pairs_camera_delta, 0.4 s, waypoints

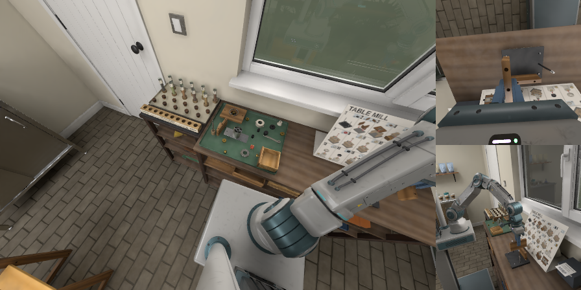R 766 163 584, 0 50 86, -92 -35 20, 13. Base. Camera 754, 0 -50 -87

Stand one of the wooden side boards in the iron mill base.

position x=+3 y=+6 z=+7 rotation rx=-0.1 ry=+0.1 rz=+0.0 grip=-13 | base forward=+0 left=+0 turn_left=+0.0
